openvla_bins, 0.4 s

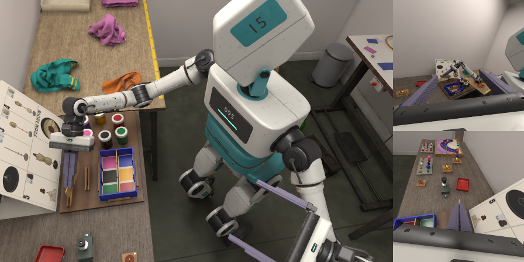R -428 176 953, -13 99 10, -99 -12 -3, 2. L 118 185 656, -85 -43 30, 49 -85 20, 128. Base. Camera 1042, 10 -60 -79

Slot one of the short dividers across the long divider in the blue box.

146 122 136 126 163 172 0 128 128 128 128 128 128 255 128 128 128
